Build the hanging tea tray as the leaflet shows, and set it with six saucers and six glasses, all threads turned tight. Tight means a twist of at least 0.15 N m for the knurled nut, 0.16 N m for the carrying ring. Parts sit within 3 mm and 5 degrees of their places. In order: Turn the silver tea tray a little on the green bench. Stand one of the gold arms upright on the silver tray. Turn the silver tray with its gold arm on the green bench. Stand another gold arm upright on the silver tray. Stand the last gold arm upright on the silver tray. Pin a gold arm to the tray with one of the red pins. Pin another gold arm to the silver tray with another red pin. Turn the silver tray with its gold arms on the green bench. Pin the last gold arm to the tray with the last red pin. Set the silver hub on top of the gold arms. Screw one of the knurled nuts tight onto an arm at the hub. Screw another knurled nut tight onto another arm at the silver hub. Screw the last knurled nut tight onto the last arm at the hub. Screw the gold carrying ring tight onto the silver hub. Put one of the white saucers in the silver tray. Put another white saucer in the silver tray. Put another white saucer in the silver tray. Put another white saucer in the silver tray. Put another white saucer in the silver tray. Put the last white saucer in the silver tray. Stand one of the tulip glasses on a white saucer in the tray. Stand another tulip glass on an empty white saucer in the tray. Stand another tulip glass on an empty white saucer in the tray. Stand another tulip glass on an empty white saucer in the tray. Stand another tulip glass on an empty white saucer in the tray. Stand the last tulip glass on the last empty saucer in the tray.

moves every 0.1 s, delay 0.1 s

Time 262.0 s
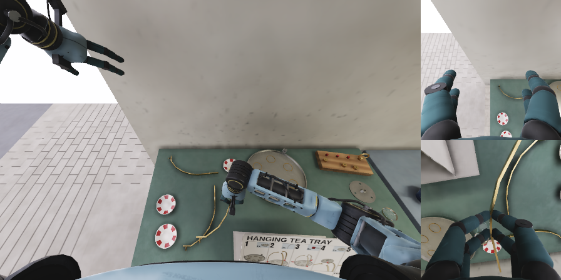C552 R524662298499600500401499517000t518493630i519507631m481506631r481493630e592606261 L419558357500577564600500501112t519566631i519434631m481434631r481566631e386556266 E500552

R520426519
R521426520e515467529
R520427519e519454535
R519432518e521448534
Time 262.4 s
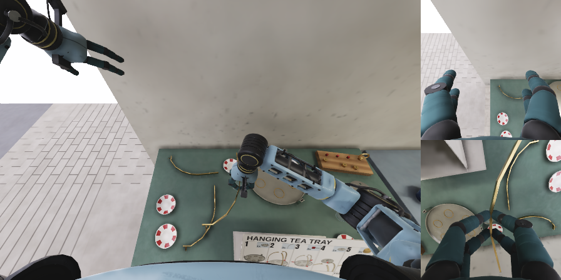C552 R530638304499600501401499517000t519493630i519507631m481506631r481493630e596600267 L419557357500577564600500501112t519566631i519434631m481434631r481566631e386556266 E500552

R517440515e518449528
R514453512e514458520
R510466508e510467514
R506480504e505479508
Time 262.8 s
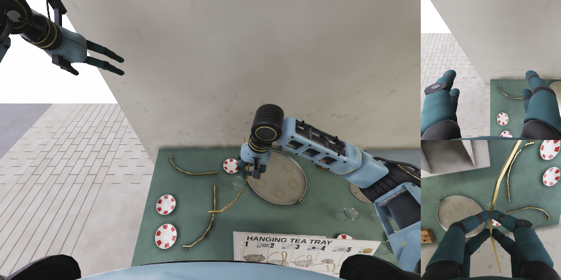C552 R535620309500600501401500517000t519493630i519507631m481506631r481493630e603584276 L419557357499577564600500501112t519566631i519434631m481434631r481566631e386556266 E500552

Re502490504
hold
Ri500463470m500463471
hold
hold
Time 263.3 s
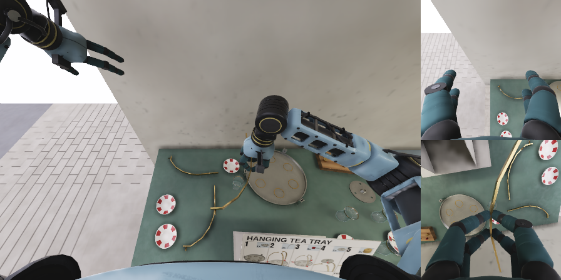C552 R536617310500600500401500517000t519493630i519507631m481506631r481493630e604579278 L419557357499577564600500501112t519566631i519434631m481434631r481566631e386556266 E500552

B500498500
B500491500
B500481500
B501470500
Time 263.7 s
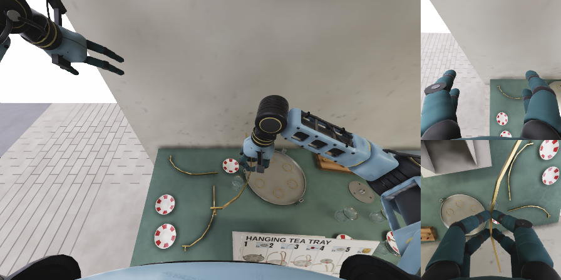C552 R537617310500600500401500517000t519493630i519507631m481506631r481493630e605579278 L419558357500577564600500501112t519566631i519434631m481434631r481566631e386556266 E500552

B501460500
B501452501
B500445501
B501440501
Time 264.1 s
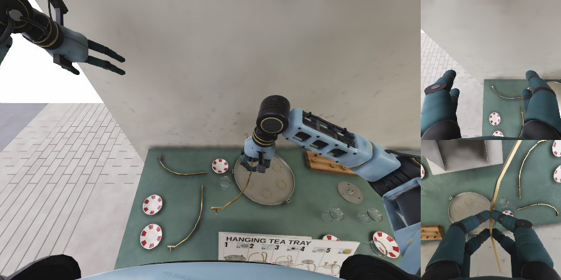C552 R537617310500600500401500517000t519493630i519507631m481506631r481493630e602578277 L420557357499577564600500501112t519566631i519434631m481434631r481566631e384556267 E500552

B501436500
B501435500
Rt500523486 B501434501
B501435501
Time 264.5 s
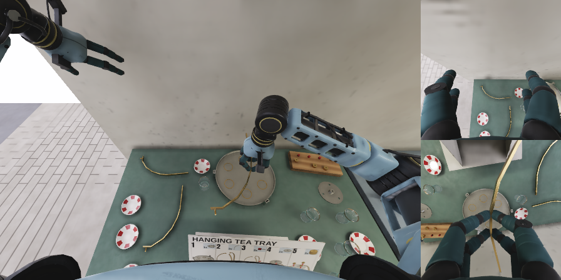C552 R537617310500600500401500517000t519493630i519507631m481506631r481493630e601579278 L419557357500577564600500501112t519566631i519434631m481434631r481566631e382556266 E500552

B501438500
B501443500
B501449501
B500456501
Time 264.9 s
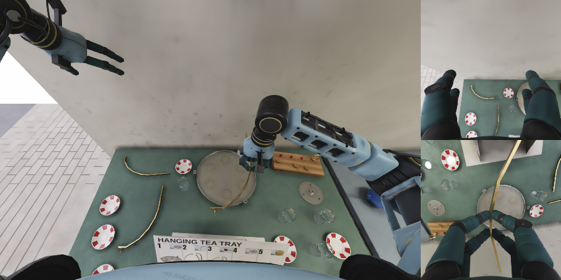C552 R536617310500600500401500517000t518493630i519507631m481506631r481493630e600579278 L419557357499577564600500501112t519566631i519434631m481434631r481566631e382556266 E500552

B500465500
B500475500
B500486500
hold
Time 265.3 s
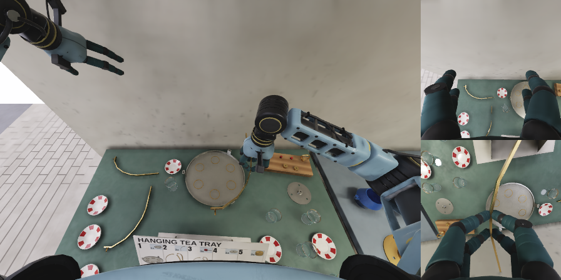C552 R536617310499600500401499517000t518493630i519507631m481506631r481493630e602579278 L419557357499577564600500501112t519566631i519434631m481434631r481566631e383556266 E500552

hold
hold
hold
hold
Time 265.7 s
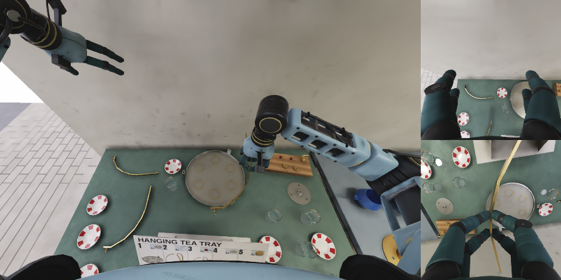C552 R537617310500600500401500517000t518493630i519507631m481506631r481493630e605579278 L419558357500577564600500501112t519566631i519434631m481434631r481566631e386556266 E500552

Rt500523487i500462469
R502499499
hold
hold
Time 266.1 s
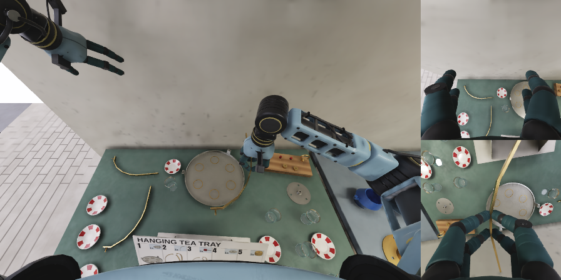C552 R536617310500600500401500517000t518493630i519506631m481506631r481493630e604579278 L419557357499577564600500501112t519566631i519434631m481434631r481566631e385556266 E500552

R500500499
R501503498e499504501 L501503498e501504501
R501509498e499510501 L501509498e501510501
R501516498e499517501 L501516498e501518502
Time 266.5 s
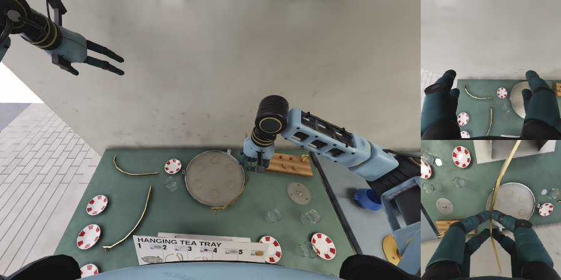C552 R537617310500600500401500517000t518493630i519506631m481506631r481493630e604579278 L419557357500577564600500501112t519566631i519434631m481434631r481566631e386556266 E500552

R501522499e499523501 L501523499e501524502
R500529499e499528500 L500529499e501529501
R500533499e500530499 L500533499e500530499
R500533499e499530499 L501533499e500530499
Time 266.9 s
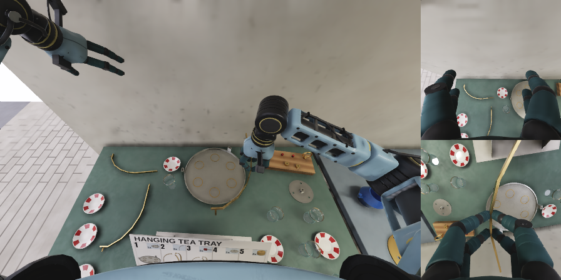C552 R536617310500600500401500517000t518493630i519506631m481506631r481493630e604577278 L419558357499577564600500501112t519566631i519434631m481434631r481566631e386555266 E500552

R501529499e500528500 L501529498e500528500
R501527499e500528500 L501527498e501528501
R501527498e500528500 L501526498e501528501
R501526499e499527501 L501526499e501527502
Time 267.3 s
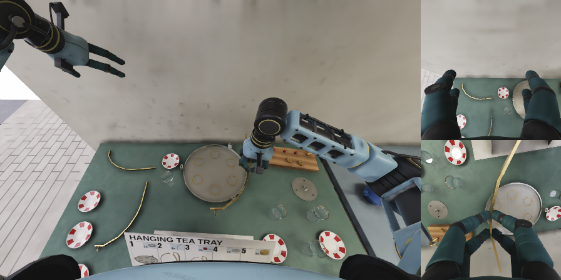C552 R536618310500600500401500517000t518493630i519506631m481506631r481493630e604578278 L419559357499577564600500501112t519566631i519434631m481434631r481566631e385556266 E500552

R501526499e499528501 L501526499e501528502
R501528499e499529501 L500528499e501529501
R500529499e499530500 L500529498e501530501
R500527499e499528500 L500527498e501529501
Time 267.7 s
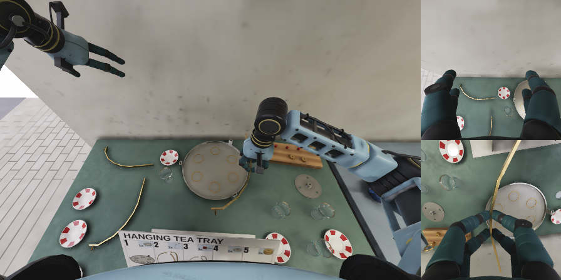C552 R537618310500600500401500517000t518493630i519506631m481506631r481493630e604578278 L419559357500577564600500501112t519566631i519434631m481434631r481566631e385555266 E500552

R500524499e499525501 L501524498e501526502
R501523498e500525501 L501524499e501525502
R501526498e500527501 L501526499e501527502
R501528499e500529501 L501528499e501529502
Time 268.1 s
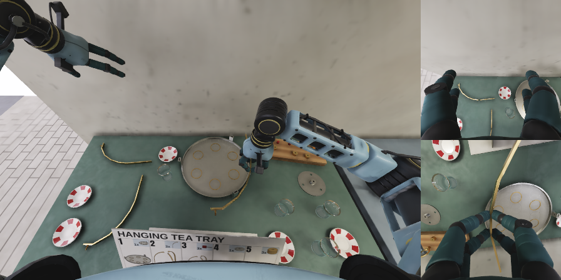C552 R536618310500600500401500517000t518493630i519506631m481506631r481493630e604578278 L419559357499577564600500501112t519566631i519434631m481434631r481566631e385556266 E500552

R500529499e499530501 L500529499e501531501
R500528499e499529501 L500528499e501530502
R500524499e499528501 L500524498e502528503
R501517499t500522488e499522502 L501517498e502523503
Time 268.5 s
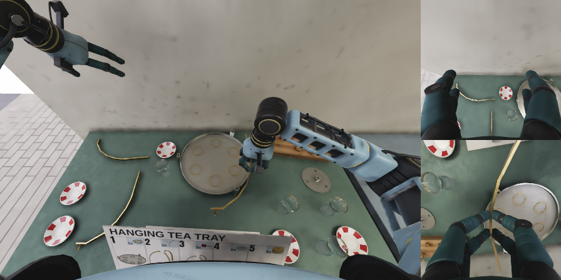C552 R536618310500600500401500517000t518493630i519506631m481506631r481493630e604578278 L419559357500577564600500501112t519566631i519434631m481434631r481566631e385555266 E500552

R501510499 L501510498
hold
hold
hold
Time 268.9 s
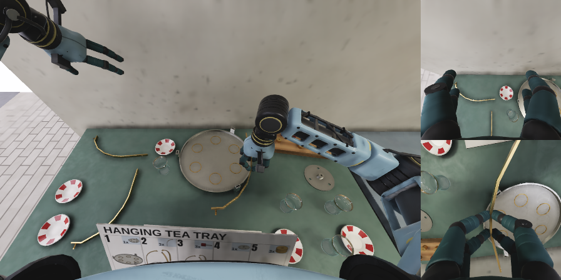C552 R536617310500600500401500517000t518493630i519506631m481506631r481493630e604578278 L419557357500577564600500501112t519566631i519434631m481434631r481566631e386556266 E500552

R500500497496502502500e501497501
R499501495492504504500e503493501
R498500491485508508500e503495500
R497500487478511511500
R495496485470515515500
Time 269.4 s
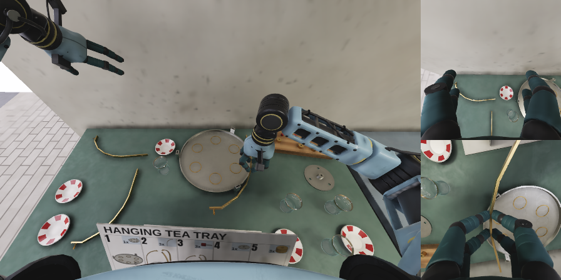C552 R536617309498600495402499520000t518493630i519506631m481506631r481493630e605577279 L419557357499577564600500501112t519566631i519434631m481434631r481566631e386556266 E500552

R493493483465518518500
R492488484462521521500
R491484485462522521500
R492481489462523522500
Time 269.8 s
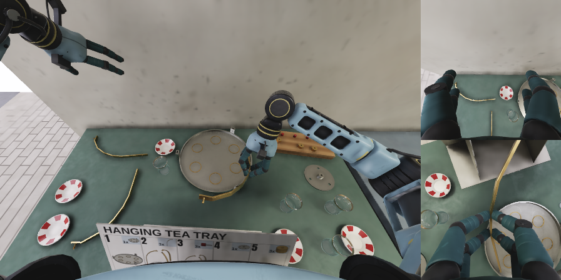C552 R533615303475589461409492541000t518493630i519506631m481506631r481493630e606579276 L419557357500577564600500501112t519566631i519434631m481434631r481566631e386556266 E500552

R493479492462524522500
R495479497462524522500
R497481502462524522500
R500486506463524522500
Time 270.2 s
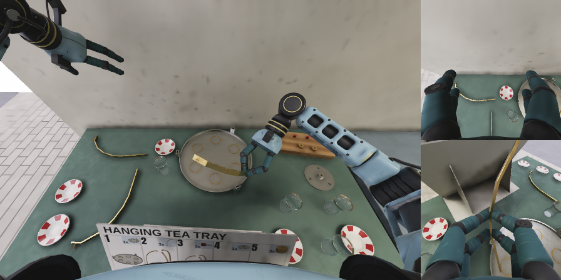C552 R530608300444558440425495566000t518493630i519506631m481506631r481493630e607584272 L419557357500577564600500501112t519566631i519434631m481434631r481566631e386556266 E500552

R502492509465524522500
R504501510469522519500
R505510509475518516500
R505517507483513511500
